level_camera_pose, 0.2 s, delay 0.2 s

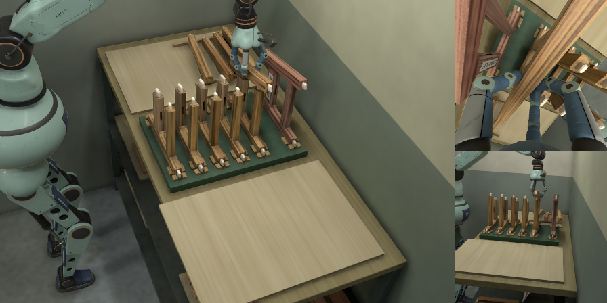R 135 1060 1360, 12 98 -18, -92 4 -39, 23, tips 0 -27 147, 7 13 141, -8 13 142. Base. Camera 1315, 5 72 69, 100 -7 0
R534765590512598482408504461023t500500500i500500500m500500500 B500500500

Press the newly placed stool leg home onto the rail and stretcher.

R533765589510597478408500461060t500488499i523506504m477506504
